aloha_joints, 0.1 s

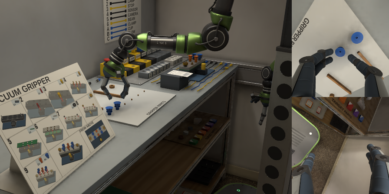R joints 14 -34 74 14 -48 15, 147 -235 721, 44 -24 -87, 64 -60 49, 126, tips 0 -75 146, 12 74 147, -12 74 147. L joints 38 4 87 -14 -58 -156, 429 522 937, -4 -6 -100, 52 85 -7, 36, tips 0 28 146, 12 -26 147, -12 -26 147. Torso joints 823. Base. Camera -614 1408 1440, 66 -67 -35, -71 -70 1
[0.668, 0.070, 1.527, -0.248, -1.010, -2.715, 0.29, 0.000, 0.028, 0.146, 0.012, -0.026, 0.147, -0.012, -0.026, 0.147, 0.239, -0.595, 1.300, 0.238, -0.839, 0.270, 1.00, 0.000, -0.075, 0.146, 0.012, 0.074, 0.147, -0.012, 0.074, 0.147, 0.823, 0.000, 0.000, 0.000]

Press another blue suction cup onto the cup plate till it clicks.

[0.670, 0.073, 1.484, -0.252, -0.965, -2.704, 0.29, 0.000, 0.028, 0.146, 0.012, -0.026, 0.147, -0.012, -0.026, 0.147, 0.240, -0.595, 1.299, 0.237, -0.838, 0.270, 1.00, 0.000, -0.075, 0.146, 0.012, 0.074, 0.147, -0.012, 0.074, 0.147, 0.823, 0.000, 0.000, 0.000]
